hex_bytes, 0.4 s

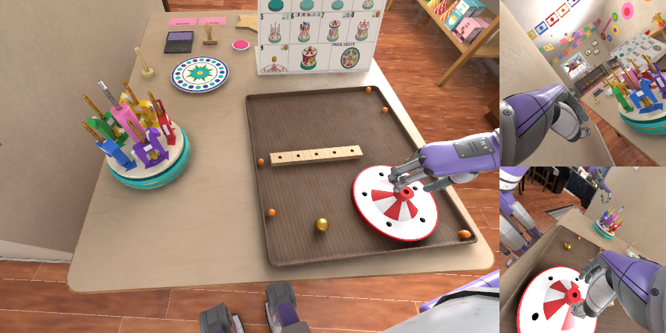R 343 385 181, -1 100 0, -99 -1 13, 48, tips 15 15 124, 23 78 125, 6 78 125, -10 40 66. L -472 295 207, 10 87 49, -17 50 -85, 10, tips 15 -34 125, 21 -60 126, 4 -59 125, -12 -60 122. Base. Head -18 59. Camera 1204, 0 86 51, 100 0 0

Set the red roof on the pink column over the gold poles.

8057EC83E8067FE7F68468008148008007EA7FF8007F1800800800800800800800800800800E41800800800800800800800800800800800800800800800800800
